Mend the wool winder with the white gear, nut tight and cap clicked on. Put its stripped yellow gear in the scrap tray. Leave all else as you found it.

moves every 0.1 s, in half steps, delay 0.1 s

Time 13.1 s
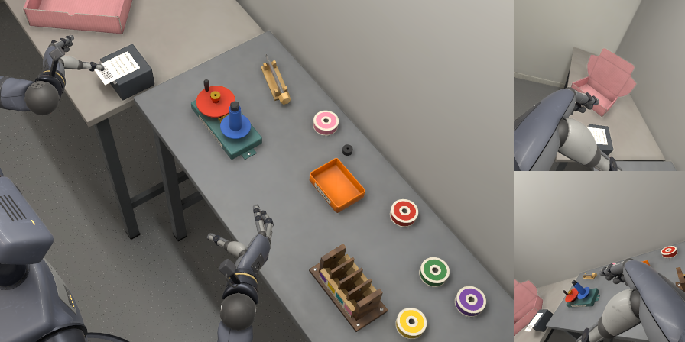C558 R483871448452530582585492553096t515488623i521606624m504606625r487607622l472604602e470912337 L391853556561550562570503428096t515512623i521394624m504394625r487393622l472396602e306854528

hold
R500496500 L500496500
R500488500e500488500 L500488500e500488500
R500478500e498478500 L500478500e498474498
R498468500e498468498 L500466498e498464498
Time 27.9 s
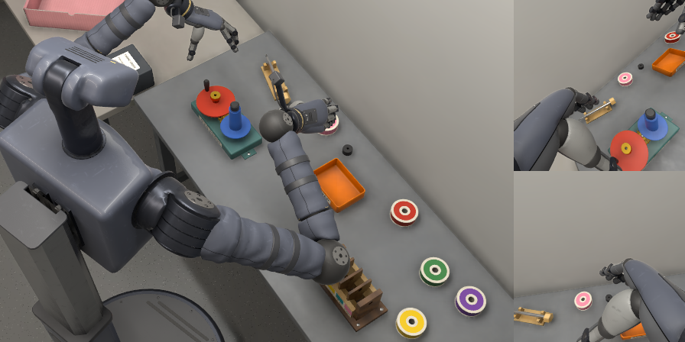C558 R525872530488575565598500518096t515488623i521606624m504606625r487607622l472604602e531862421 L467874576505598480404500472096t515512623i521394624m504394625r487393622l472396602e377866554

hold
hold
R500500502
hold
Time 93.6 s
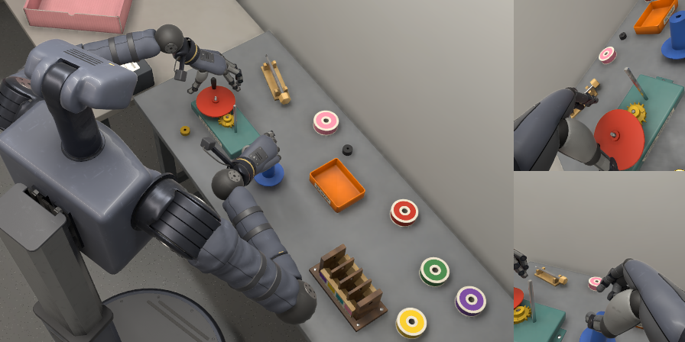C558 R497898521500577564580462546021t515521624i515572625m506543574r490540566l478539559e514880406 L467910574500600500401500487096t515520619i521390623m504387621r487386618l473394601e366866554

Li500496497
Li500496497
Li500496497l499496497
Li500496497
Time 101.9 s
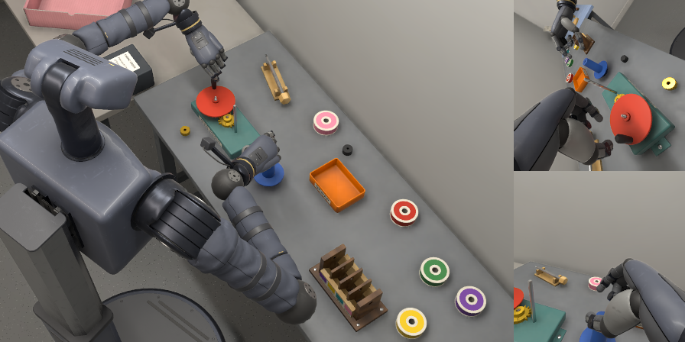C558 R497898521500577564580461546021t515521624i515572625m506543574r490540566l478539559e514880406 L465904584528596508458505591018t515476624i515431625m506456574r490460566l478461560e381857560

L498500510508536494500t502486497i502513497m500500499r500500499l500500499
L498500506506524496500t500507502i499491502m500500502r500500501l500500501
L498500504504514500500
Lt499509502i498490502m500500501r500500501
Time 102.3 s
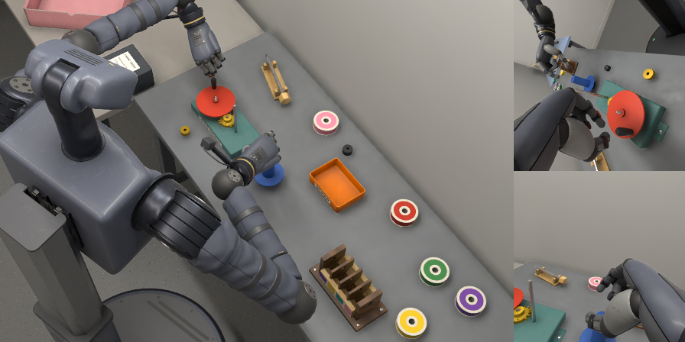C558 R497898521500577564580462546021t515521624i515572625m506543574r490540566l478539559e514880406 L465904586534594505485500599001t516466622i517442623m506456573r490460565l479461559e388854561

L500498500500500500500
hold
hold
L500506500
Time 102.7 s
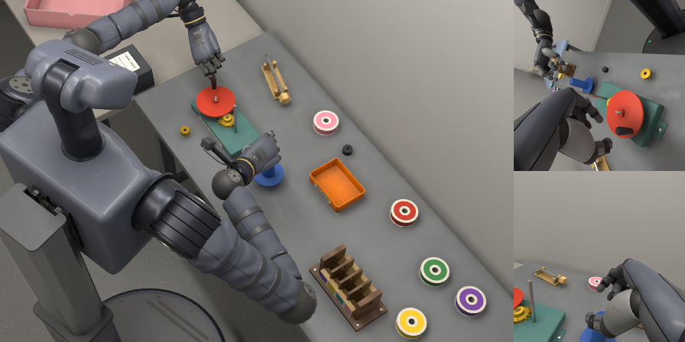C558 R497898521500576564580462546021t515521624i515572625m506543574r490540566l478539559e514880406 L465904586534594505487500599015t515474624i515432625m506456574r490460566l479461559e388853561

L500514500
L500526500
L500538500500502500500
L500540500
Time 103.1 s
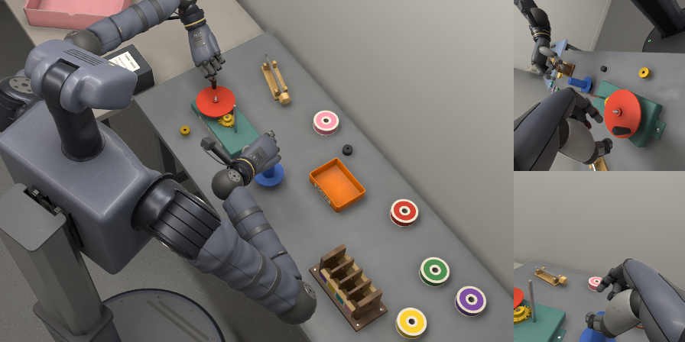C558 R497898521500577564580461546021t515521624i515572625m506543574r490540566l478539559e514880406 L465907586534594504487500599015t515475624i515432625m506456574r490460566l479461559e389854560

L502532500
L500524500
L500518498t500498500
L500512500t500494500i500504500
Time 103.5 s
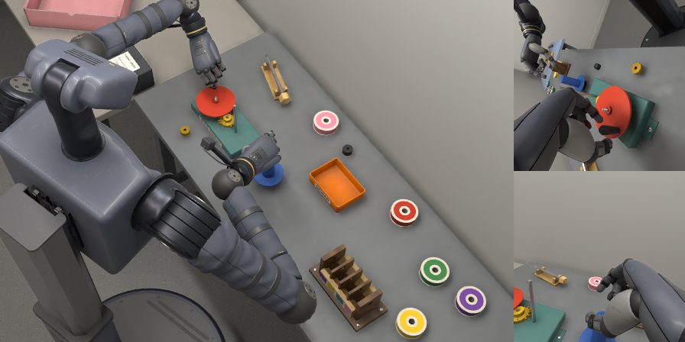C558 R497898521500577564580462546021t515521624i515572625m506543574r490540566l478539559e514880406 L465915586534594504488500599015t515474624i515432625m506456574r490460566l479461559e392856558

hold
L500500500t500495500i500504500
Lt500496500i500504500
Lt500496500i500504500
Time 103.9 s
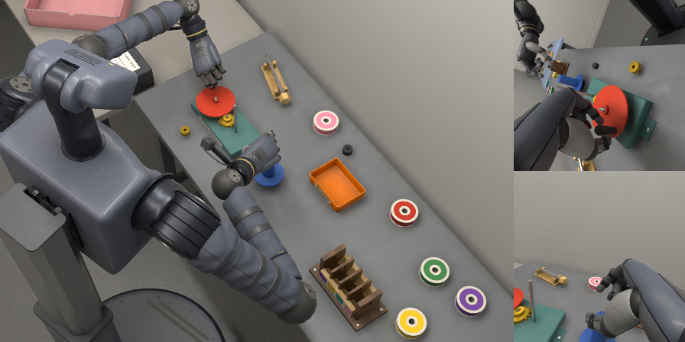C558 R497898521500577564580462546021t515521624i515572625m506543574r490540566l478539559e514880406 L465916586534594504488500599008t515469624i515436625m506456574r490460566l479461559e393856558

Lt500501500i500505500
Li500505500
Lt501494499i501504499
Lt501486496i502511496m500500497r500500498l500500498
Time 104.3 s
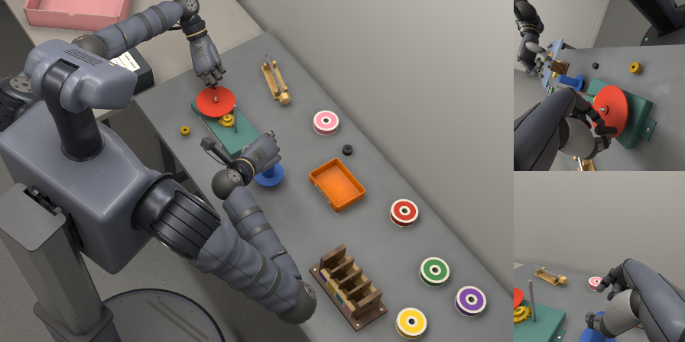C558 R497898521500577564580461546021t515521624i515572625m506543574r490540566l478539559e514880406 L465916586534594504488500599006t515469625i515440626m506456574r490460566l479461559e392856558

Lt502479493i503517493r500500497
Lt502480493i503518493m500500497r500500497l501500497
L500498502496500500500t502483494i503516494m500500497r500500497
L500498502492500500500t501489497i502510497m500500497r500500497l501499498
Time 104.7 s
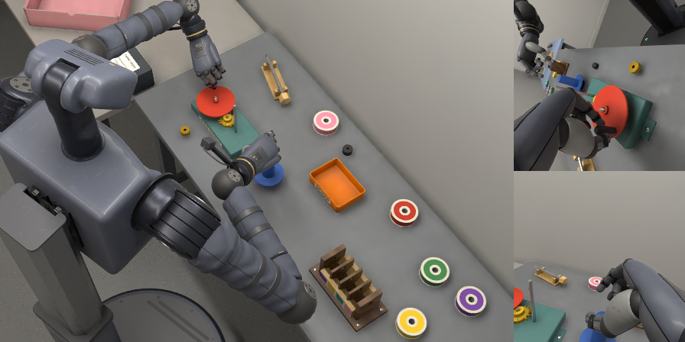C558 R497898521500577564580462546021t515521624i515572625m506543574r490540566l478539559e514880406 L465916586534594504488500599002t515466624i516441625m506456571r490460563l479460557e392856558

L500496502490500498500t501491498i501508497m500500497r500500497l500500498
L500494502488500498500m500500497r500500497l500500498
L500490502m500500497l500500498
L500488500498500500500t501491497i501511496m500500497r500499497l500499498
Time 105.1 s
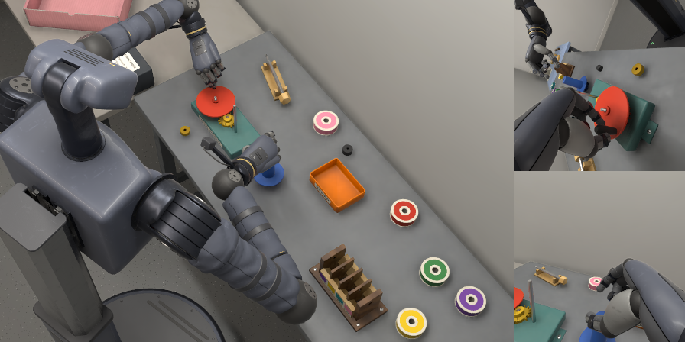C558 R497898521500577564580462546021t515521624i515572625m506543574r490540566l478539559e514880406 L465915586535594496488508599002t515465624i516439626m506456567r491460559l479460554e397854558

L500486500t501490497i502514496m500500497l500499498
L500484500t501487496i502515495
L500484500t502485495i503517494m500499498r499499499l500499499
L500500500t502483494i503519492l500499499
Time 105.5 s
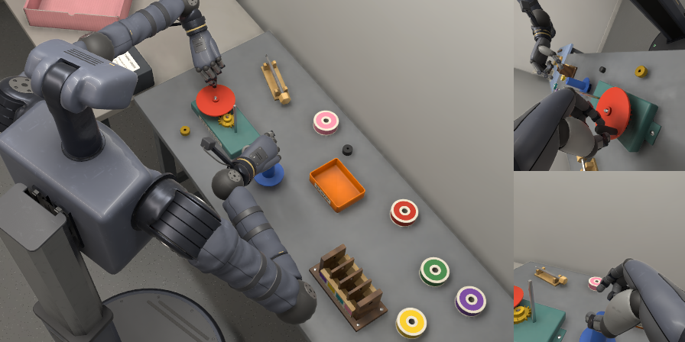C558 R497898521500577564580462546021t515521624i515572625m506543574r490540566l478539559e514880406 L465913586535594496488508599002t515465624i516440626m506456564r491459557l479459552e397854558

Lt502482493i503521491r499498499
Li503520492
hold
hold
